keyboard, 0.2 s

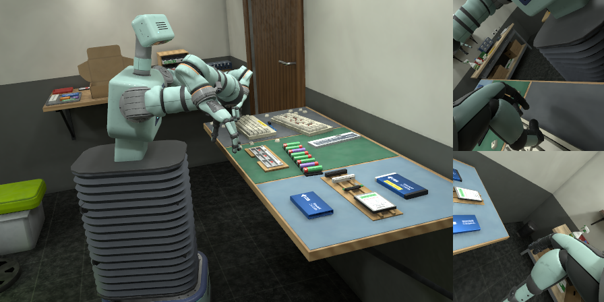R -36 361 1035, 0 100 0, 61 0 -80, 81, tips 13 -10 103, 18 89 104, 3 90 105. L 3 526 1782, 1 100 0, 29 0 96, 12, tips 15 -22 91, 14 -57 92, 5 -37 62. Base. Camera 1413, -3 35 94, 100 9 0

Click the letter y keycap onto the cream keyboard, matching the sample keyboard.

L> a19 w39 q1
